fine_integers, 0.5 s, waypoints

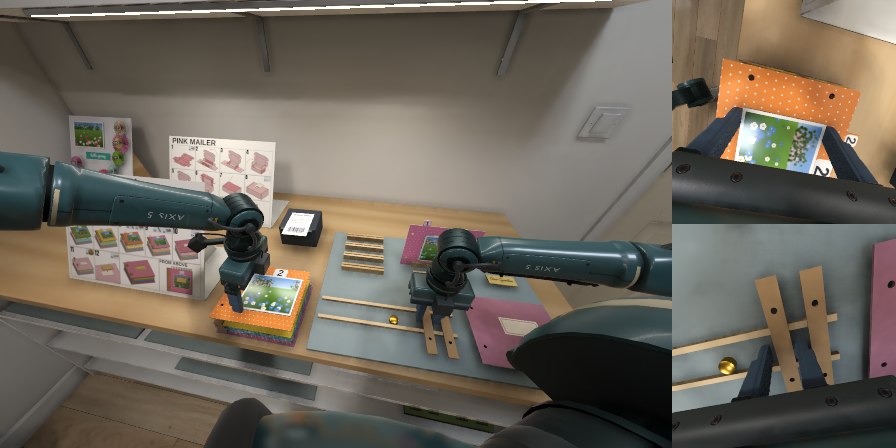R 302 -322 31, -1 0 -100, -48 -88 1, 28. L 480 48 84, 9 15 -98, 87 -49 0, 94. Base. Camera 111 -29 510, 75 -27 -61, -34 -94 0
30201,-32199,3095,30370,-7829,-111,2803,48049,4820,8413,-26297,-15372,-2293,9401,0,0,0

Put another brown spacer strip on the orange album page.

30213,-32177,2743,30373,-7831,-96,3,48674,4954,8230,-26417,-15295,-2409,8406,-3,0,0
